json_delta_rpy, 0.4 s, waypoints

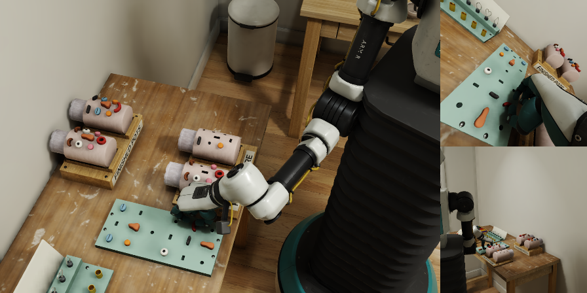R 484 -334 25, 2 -5 -100, 39 -92 5, 3, tips 18 33 107, 18 61 108, 6 43 74, -10 40 66, -21 39 59. Base. Camera 948 95 1107, -50 -38 -78, -61 79 1

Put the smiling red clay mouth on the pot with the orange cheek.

{"arm": {"position": {"x": -0.8, "y": -0.4, "z": -15.2}, "rotation": {"roll": 0.1, "pitch": 0.0, "yaw": 0.5}, "thumb": {"thumb_x": -0.1, "thumb_y": 0.3, "thumb_z": 0.0}, "index": {"index_x": 0.0, "index_y": -0.3, "index_z": 0.0}, "middle": {"middle_x": 0.0, "middle_y": 0.1, "middle_z": 0.2}, "ring": {"ring_x": -0.3, "ring_y": 0.1, "ring_z": 0.1}, "little": {"little_x": 0.2, "little_y": 0.0, "little_z": 0.0}}}
